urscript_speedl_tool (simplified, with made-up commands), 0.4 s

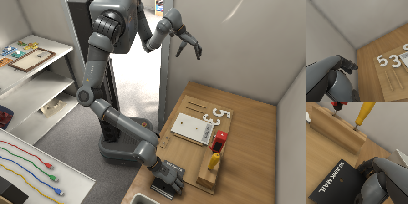R 85 863 358, 8 100 5, 86 -5 -50, 96, tips 17 -22 117, 29 103 123, 6 103 123, -19 116 116. L 201 551 919, 0 100 0, -99 0 12, 96, tips 17 13 122, 29 -106 123, 6 -107 125, -18 -107 121. Base. Camera 875, 1 71 71, 100 -1 0

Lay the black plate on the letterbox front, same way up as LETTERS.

right: speedl(in_tool([-0.001, -0.001, -0.008, 0.00, 0.00, 0.00]), a=5)
right: rq_move(0)
right: set_thumb([0.000, 0.003, 0.001])
right: set_index([0.001, -0.003, 0.000])
right: set_middle([0.000, -0.006, 0.000])
right: set_ring([0.000, 0.000, 0.000])
left: speedl(in_tool([0.000, 0.000, 0.000, 0.00, 0.00, 0.00]), a=5)
left: rq_move(0)
left: set_thumb([0.000, 0.000, 0.000])
left: set_index([0.000, 0.000, 0.000])
left: set_middle([0.000, 0.000, 0.000])
left: set_ring([0.000, 0.000, 0.000])
set_base([0.000, 0.000, 0.000])
